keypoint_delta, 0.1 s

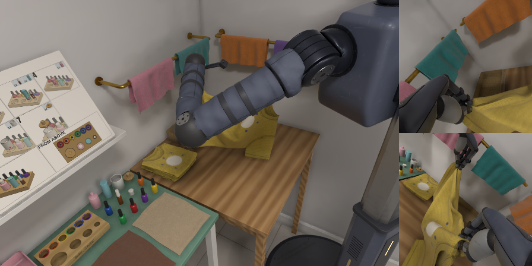R 213 564 1056, -7 100 5, -87 -9 48, 0, tips 16 32 123, 21 47 124, 4 44 124, -13 47 121, -28 49 109. L -42 520 1047, -2 98 21, 10 21 -97, 0, tips 15 -39 124, 22 -50 126, 4 -48 125, -12 -47 122, -27 -49 110. Base. Camera 858, -5 58 82, 100 8 0

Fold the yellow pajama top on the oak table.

R500500502t505538480i496478488m501492495r500500500l500500500 L500500502501500499501500499t507461476i495526486m500512493r500500500l500500500 B500500500
